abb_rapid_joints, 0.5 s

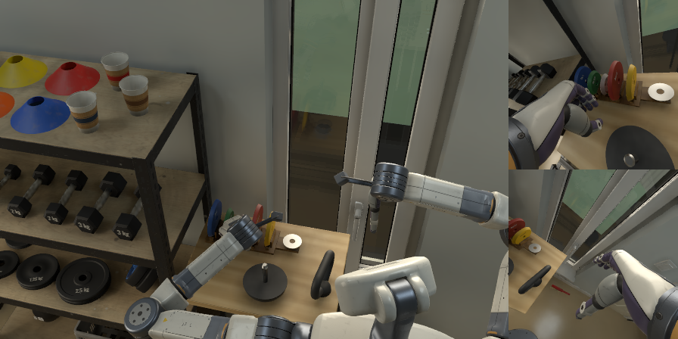R joints 118 11 -73 100 -97 106 -94, 448 50 390, 0 0 -100, 100 0 0, 96, tips 15 -12 123, 21 106 124, 4 106 125, -13 107 122, -28 104 102. L joints 16 69 -8 127 41 -90 75, 490 407 135, 15 -7 -99, -77 -64 -7, 25, tips 15 -26 124, 21 -66 126, 4 -66 125, -12 -67 122, -28 -69 109. Torso joints 629. Base. Camera -564 80 1408, 72 20 -67, 24 -97 -3
T_ROB_R: MoveAbsJ [117.7,10.9,-73.0,99.8,-96.8,106.5,-93.5], vmax, fine, tool0;
T_ROB_R: g_MoveTo 96.0;
T_ROB_R: Set_thumb [15.0,-11.9,123.1];
T_ROB_R: Set_index [21.1,105.6,124.2];
T_ROB_R: Set_middle [4.0,106.2,125.3];
T_ROB_R: Set_ring [-12.5,106.7,121.6];
T_ROB_R: Set_little [-28.1,104.4,102.2];
T_ROB_L: MoveAbsJ [16.0,69.5,-7.9,126.6,40.6,-90.2,74.9], vmax, fine, tool0;
T_ROB_L: g_MoveTo 25.0;
T_ROB_L: Set_thumb [15.1,-26.0,124.4];
T_ROB_L: Set_index [20.9,-66.0,125.5];
T_ROB_L: Set_middle [4.1,-66.1,125.3];
T_ROB_L: Set_ring [-12.5,-67.0,121.7];
T_ROB_L: Set_little [-27.7,-68.7,108.9];
Set_torso [629.2];
Set_base [0.0,0.0,0.0];

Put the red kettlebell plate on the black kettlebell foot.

T_ROB_R: MoveAbsJ [117.6,10.9,-73.0,99.8,-96.8,106.4,-93.4], vmax, fine, tool0;
T_ROB_L: MoveAbsJ [43.8,51.1,-24.1,111.7,25.5,-109.5,83.3], vmax, fine, tool0;
T_ROB_L: g_MoveTo 23.6;
T_ROB_L: Set_thumb [15.2,-27.5,124.5];
T_ROB_L: Set_index [20.9,-65.4,125.7];
T_ROB_L: Set_middle [4.1,-65.5,125.5];
T_ROB_L: Set_ring [-12.5,-66.8,121.7];
T_ROB_L: Set_little [-27.6,-68.5,108.9];
Set_base [0.0,0.1,0.0];
